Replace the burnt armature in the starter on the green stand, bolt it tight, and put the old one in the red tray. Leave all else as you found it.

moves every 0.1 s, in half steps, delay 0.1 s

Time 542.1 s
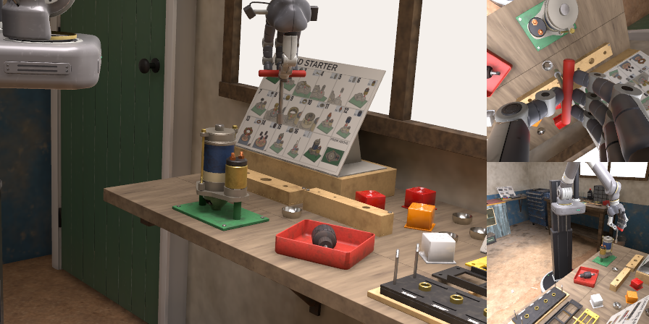C515 R525564716495596527477473593009t500482675i530515678m500515678r470515678e460439655

R415504533500470503500
R437506525500478503500
R468504513
R490500502
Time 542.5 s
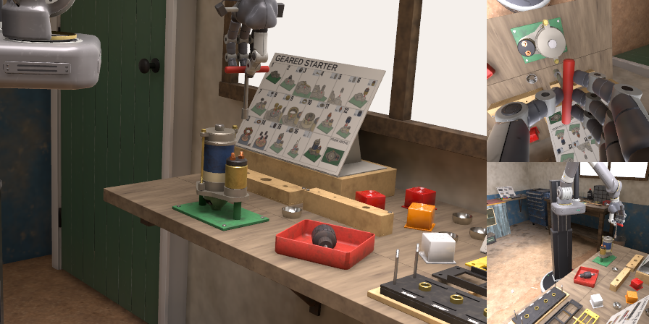C515 R509565723489596525460473587009t500482675i530515678m500515678r470515678e457437656

R500498500500500500500
R500500500
hold
hold
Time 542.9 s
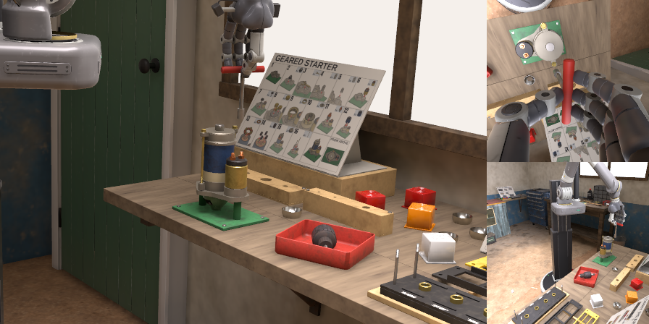C515 R508565723489596525459473587009t500482675i530515678m500515678r470515678e456437656

R497500497499500502500
R493502496
R491504498497500500500
R491506495
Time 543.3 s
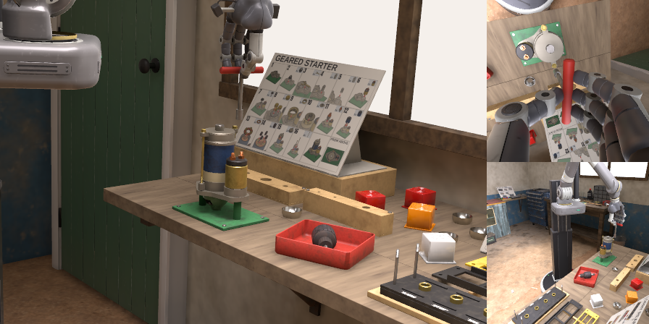C515 R507566723488596524459473587009t500482675i530515678m500515678r470515678e456437656

R491506495498500499500
R493504496498500499500
R494506498497500500500
R498508499
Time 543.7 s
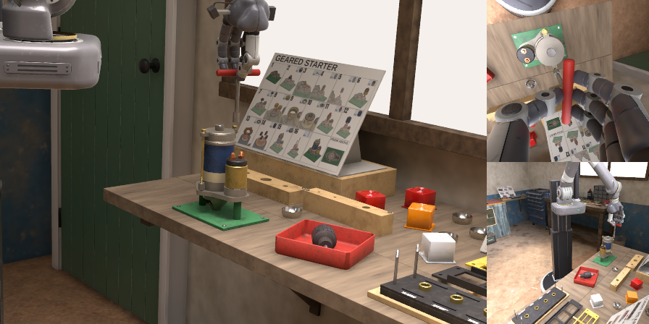C515 R505567722489597523459475588009t500482675i530515678m500515678r470515678e456437657

R502510501
R503510503
R502508501
R500508500
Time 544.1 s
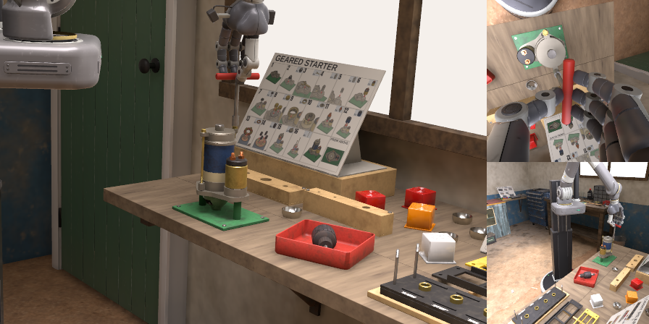C515 R505570722488597522459475588009t500482675i530515678m500515678r470515678e457438658

hold
hold
hold
R498500499501518498500
